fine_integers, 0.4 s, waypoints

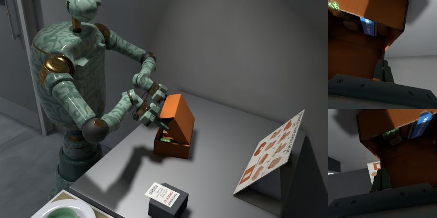R 510 -137 154, 83 -5 -56, 8 100 4, 2. L 512 81 150, 85 4 -53, -7 100 -4, 2. Base. Camera 675 -1262 980, -13 83 -54, 98 20 6
51010,-13718,15357,1145,21593,-62,217,51199,8106,14980,-1022,21281,34,246,0,0,0

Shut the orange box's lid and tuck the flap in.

49210,-13924,12291,248,18962,-53,0,49492,8398,11832,-188,18663,-32,0,-3,-9,-3
